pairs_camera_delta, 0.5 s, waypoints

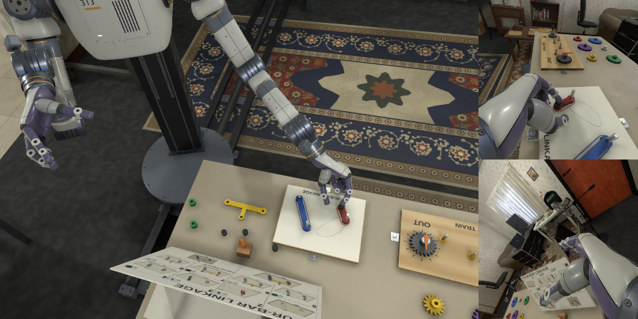R -339 -46 706, 87 46 -17, -49 78 -40, 96, tips 15 -12 123, 21 106 124, 4 106 125, -13 107 122, -28 104 102. L 268 114 993, 2 98 21, -98 -2 19, 15, tips 15 -25 124, 17 -66 124, 6 -44 74, -10 -40 66, -21 -39 60. Base. Camera 949, -10 -57 -82

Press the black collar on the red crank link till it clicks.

R: position x=+4 y=+4 z=-1 rotation rx=+0.2 ry=-0.2 rz=+0.1 | L: position x=-1 y=-3 z=-6 rotation rx=+2.2 ry=-1.7 rz=+1.1 grip=+3 thumb thumb_x=+0 thumb_y=+0 thumb_z=+0 index index_x=-4 index_y=-5 index_z=+2 middle middle_x=+0 middle_y=+0 middle_z=+0 ring ring_x=+0 ring_y=+0 ring_z=+0 little little_x=+0 little_y=+0 little_z=+0 | base forward=+0 left=+0 turn_left=+0.0
